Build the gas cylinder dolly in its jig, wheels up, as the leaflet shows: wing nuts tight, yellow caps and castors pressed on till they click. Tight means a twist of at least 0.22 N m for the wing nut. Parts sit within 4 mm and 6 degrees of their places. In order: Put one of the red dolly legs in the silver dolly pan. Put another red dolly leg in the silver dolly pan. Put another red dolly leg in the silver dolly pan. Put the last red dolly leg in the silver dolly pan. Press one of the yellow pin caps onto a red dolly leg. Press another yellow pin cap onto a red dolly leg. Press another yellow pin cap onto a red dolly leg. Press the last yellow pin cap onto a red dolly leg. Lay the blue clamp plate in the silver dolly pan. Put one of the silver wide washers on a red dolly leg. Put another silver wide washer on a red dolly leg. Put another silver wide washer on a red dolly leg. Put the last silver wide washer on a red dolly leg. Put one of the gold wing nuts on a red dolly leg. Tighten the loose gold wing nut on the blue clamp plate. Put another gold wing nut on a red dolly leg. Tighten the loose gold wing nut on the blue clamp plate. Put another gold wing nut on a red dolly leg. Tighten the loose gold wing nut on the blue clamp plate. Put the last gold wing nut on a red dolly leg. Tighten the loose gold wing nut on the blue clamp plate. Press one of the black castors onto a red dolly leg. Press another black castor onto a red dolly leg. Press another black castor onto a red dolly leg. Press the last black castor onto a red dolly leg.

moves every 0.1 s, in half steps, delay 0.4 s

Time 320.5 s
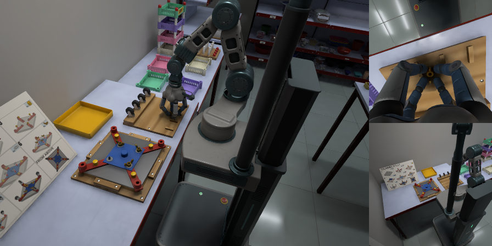C539 R505680493500600500401500483028t500477658i524500657m500523657r477500657e546556482

hold
Rt500505500i496500500m500495500r504500500
Rt500505500i496500500m500495500r505500500
Rt500505500i496500500m500495500
Rt500505500i496500500m500495500r505500500
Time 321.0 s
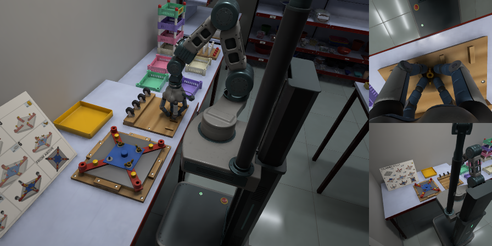C539 R505680493500600500401500483027t500477658i523500657m500523657r477500657e545556482

Rt500500499i496500500m500500499r505500500
Rt500499499i495500500m500500499r501500500
Rt500503498i498500499m500496498r503500498
Rt500507498i494500497m500490497r507500497
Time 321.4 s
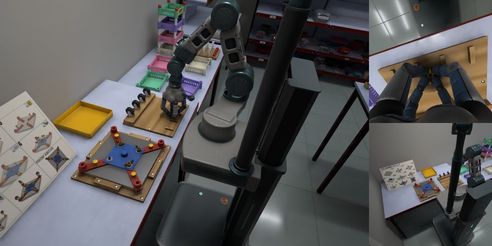C539 R505680493500600500401500483015t500483658i518500657m500517658r482500657e545556482

Rt500510497i490500494m500486494r512500494
Rt500509496i488500493m500486493r514500493
Rt500509496
Ri489500494
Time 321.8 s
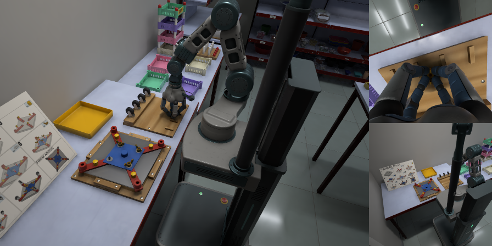C539 R505680493500600500401500483015t500483657i516500658m500517658r483500658e545556482

R500490500m500486493r512500494
R500470500
R492458488500492500500
R476462467500480500500
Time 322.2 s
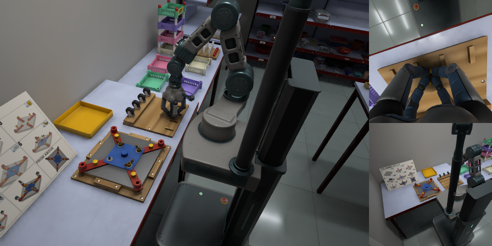C539 R505680493500600500401500483011t500486657i515500657m500516658r484500657e545556482

R457472440500464500500
R438480416498450499500
R429482401498442499500
R425484395500438500500i490500495e445508476
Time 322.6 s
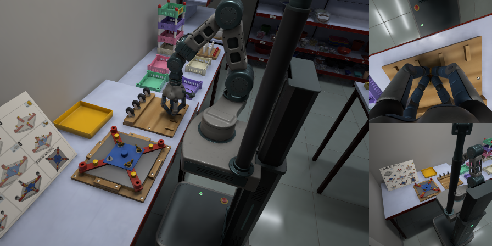C539 R504675492500600500402500482011t500486657i515500657m500516658r484500657e549554481

R423484395500438500500e442512473
R426484394500438500500
R423484395500438500500
R423484395499438502500
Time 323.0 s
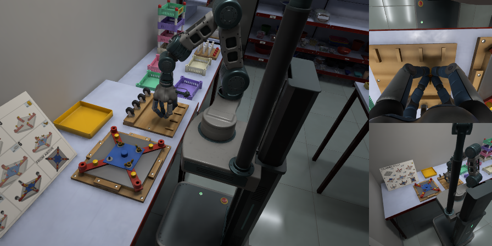C539 R493670476500600500413500451011t500486657i515500657m500516658r484500657e544554478

R425484395497438501500
R425484395497438501500
R424484397500438500500
R425484395500438500500
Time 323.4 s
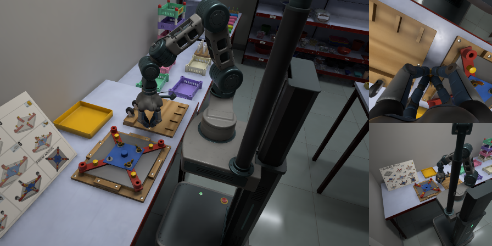C539 R478667454501600501443501418011t500486657i515500657m500516658r484500657e530556472

R426490398499440502500e428534444
R431502402499442502500t500509495i491501496m500485493r512501494
R446516423499454502500
R465532452499472502500
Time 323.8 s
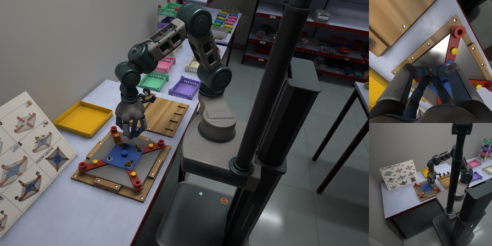C539 R462663432501600500484500401011t500486657i515500657m500516658r484500657e514560464

R484530481499486502500
R496516494
R498504499
hold
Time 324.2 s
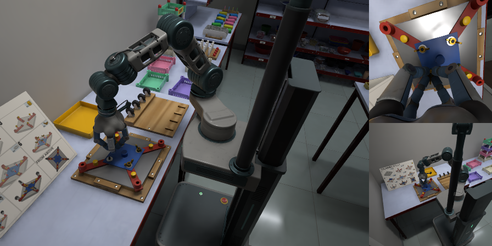C539 R448663413501600500524500403011t500486657i515500657m500516658r484500657e500567452

hold
hold
R499502502
R499506502i491501495m501484491r511501494
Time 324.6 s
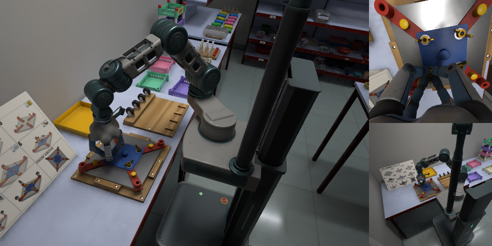C539 R446668410500600500530500405011t500486657i515500657m500516658r484500657e496569449

R499510502
R500510500i491501496r511501495
R500512500
R500512500
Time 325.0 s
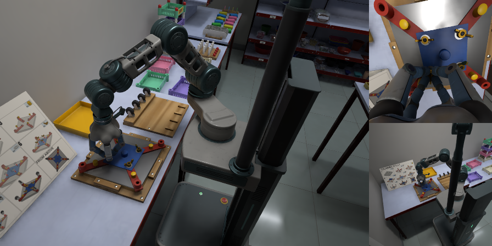C539 R446668410500600500530500405011t500486657i515500657m500516658r484500657e497569449

R500510500i491501496m501485492r511501495
R500500500t500509496i491501496m501484492r511501495
Ri491501496m501484492r511501495
Ri491501496m501484492r511501495
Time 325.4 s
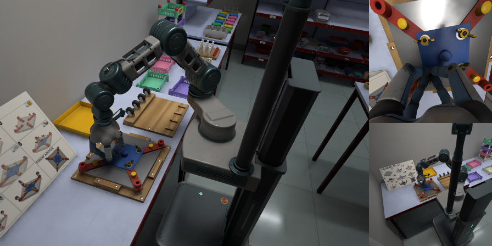C539 R446670410500600500530500405011t500486657i515500657m500516658r484500657e496570449

Ri491501495m501484491r511501494
Ri491502495m501484491r511502494
Ri491502495m501484491r511502494
Ri491502496m501485492r510502495
Rt500504498i496501498m501493496r505501498
Rt500499500i501500500m500501500r499500500
Rt500497500i502500500m500502500r498500500
Rt500496500i504500500m500504500r496500500
Rt500488500i512500500m500511500r489500500
R499500502t500478500i521500500m500521499r478500499
Rt500482500i518500500m500518500r482500500
hold
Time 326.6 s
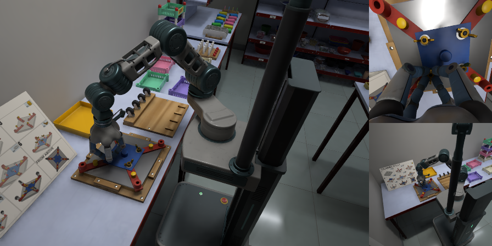C539 R446670410500600500530500405015t500484657i517500657m500518658r483500658e496570449

Rm500504500
hold
R494492498496500509500
R483482493492500525500
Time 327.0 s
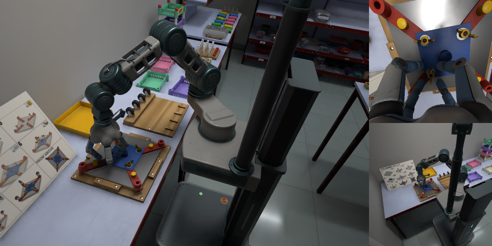C539 R446671410500600500530500405053t500464657i535500657m500536658r464500657e496570449

R480480479492500527500
R484488464
R477498461
R463500473
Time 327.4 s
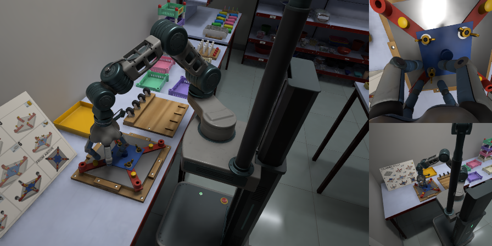C539 R445670410495600498530500405056t500462657i538500657m500538658r463500657e497569449

R459500495
R459500516
R472500534i498500500
R489502549
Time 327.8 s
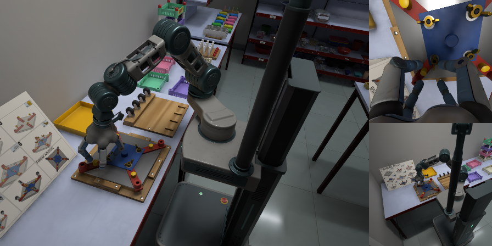C539 R440667403486599496530500405056t500462657i538500657m500538658r462500658e499568447

R511502547i496500500
R532502538
R544504515
R547502490i506500502
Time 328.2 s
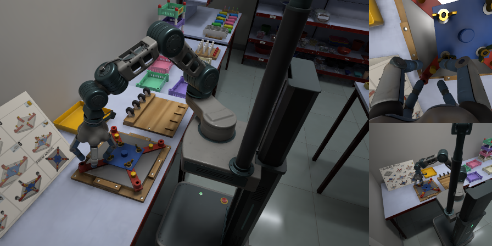C539 R434667406487599495530500405056t500462657i540500658m500538658r462500658e494570447

R534502468i508500502
R516502455i510500502e502510477
R492502454i510500502
R469500464
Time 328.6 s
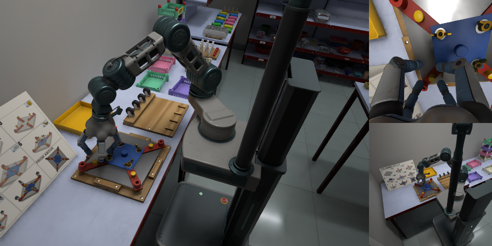C539 R439667411486599495529500404057t500462657i531500656m500538658r462500658e498567451

R458502488i501500500
R456502513i497500499
R470500533i495500499
R487502549i493500499
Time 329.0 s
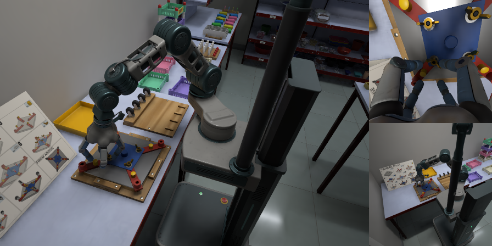C539 R441668404486599496530500405057t500462657i543500659m500538658r462500658e499569448

R509504553i494500499
R530504544i496500499
R543504521
R548504497
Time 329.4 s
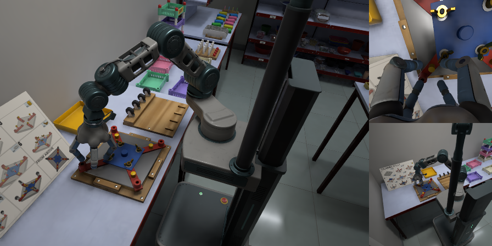C539 R434667405487599495530500405057t500462657i542500658m500538658r462500658e494571447

R537502471i508500502
R519502456i509500503
R497502454i511500503
R475502460i509500503
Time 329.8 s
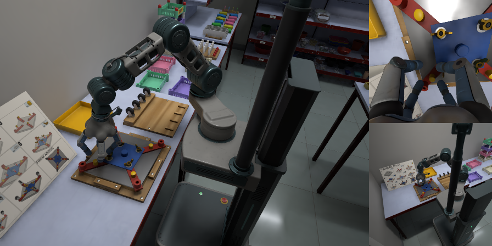C539 R439668412486599495529500404057t500462657i531500655m500538658r462500658e498568451

R460502482i503500501
R456502508i499500500e477520499
R467500530i496500499
R484502547i494500499
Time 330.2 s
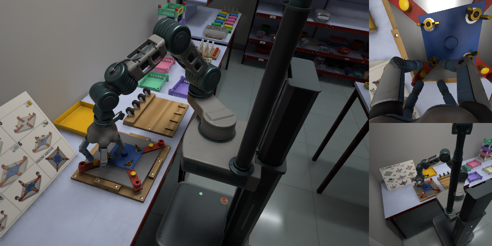C539 R441668404486599496530500405057t500462657i542500658m500538658r462500658e499568448

R506504556i495500499
R527502545i496500500
R542502525i499500500
R547504501
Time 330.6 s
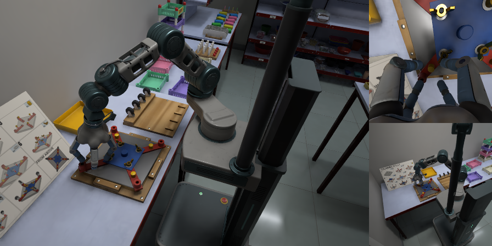C539 R434668405487599495530500405057t500462657i542500658m500538658r462500658e494571446

R540504475i507500502
R523504457i509500502
R501502453i511500503
R482502459i512500503
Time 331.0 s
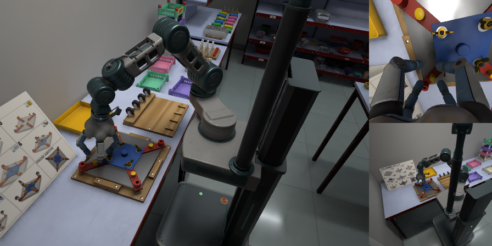C539 R438668412486599495529500404057t500462657i531500656m500538658r462500658e498568451

R468504472i513500503
R462506487497498501500
R467508507
R479512531i496500501
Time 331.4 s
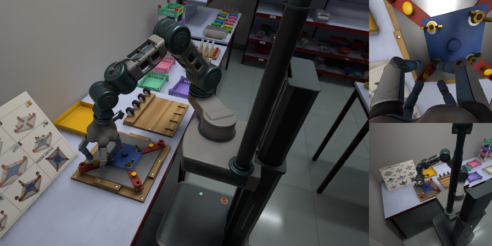C539 R440668406486599496529501404057t500462657i533500656m500538658r462500658e499568448

R500512545i490500500
R520512549i488500500
R533512541i489500499e538488523
R538510528503502503500i494500500e538492513
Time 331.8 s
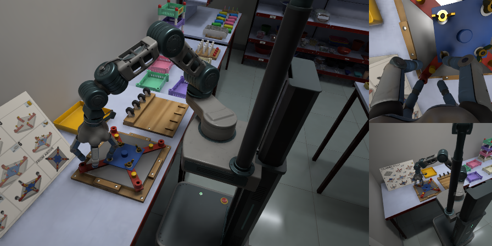C539 R434667405488599496532500405057t500462657i551500659m500538658r462500658e493570447

R533508509
R523506479i508500502
R503506465503500499500i512500503
R479504460503506499500i511500503
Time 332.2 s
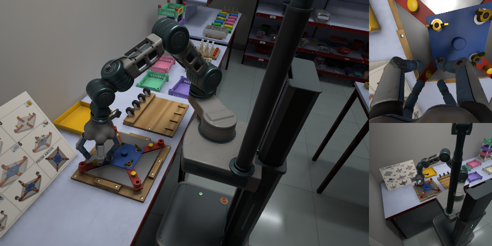C539 R439668408487599494530498405057t500462657i532500656m500538658r462500658e497568450

R462500481502516501500i504500501
R457500507500526500500i501500500
R475498509499532502500i497500499
R508498497499534502500i494500498
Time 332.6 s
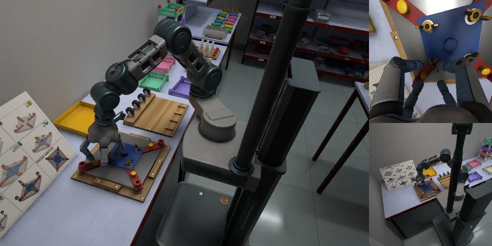C539 R441669405486599495528499404057t500462657i536500657m500538658r462500658e499569449

R534500494500534496500
R542504512500534489500i497500499
R538514530498534482500i499500500
R537522536497534480500i501500500
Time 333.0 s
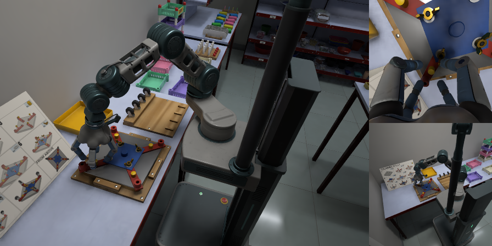C539 R435668404486599498509500400057t500462657i541500658m500538658r462500658e494571446

R528518528498524482500
R515510512499510491500
R503502503499502497500
R500500500
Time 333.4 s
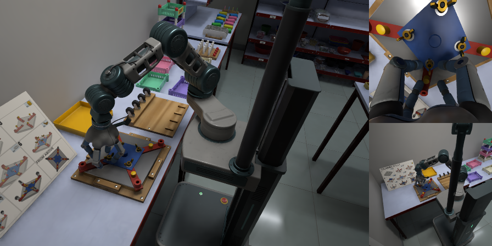C539 R443670407494600500484500401057t500462657i537500657m500538658r462500658e496570446

hold
Rt500504500i496500500m500495500r505500500
hold
Rt500504500i496500500m500495500r505500500
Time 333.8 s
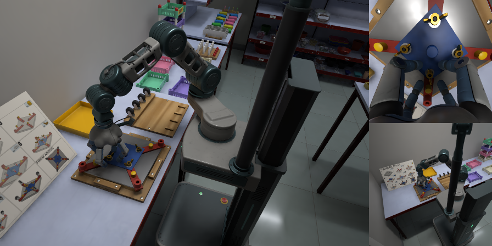C539 R446672410500600500477500403057t500462657i538500657m500538658r462500658e496570448

Rt500504500i496500500m500495500r505500500
Rt500504500i496500500m500495500r505500500
Rt500504500i496500500m500495500r505500500
Rt500504500i496500500m500495500r505500500
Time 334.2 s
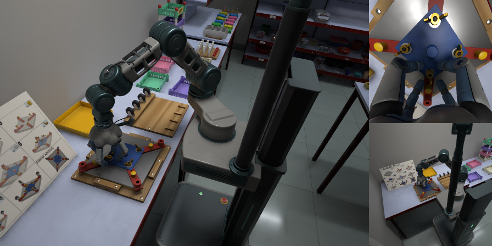C539 R446672410500600500477500403049t500466657i535500657m500534658r466500658e496570448

Rt500504500i496500500m500495500r505500500
Rt500504500i496500500m500495500r505500500
Rt500504500i496500500m500495500r505500500
Rt500504500i496500500m500495500r505500500
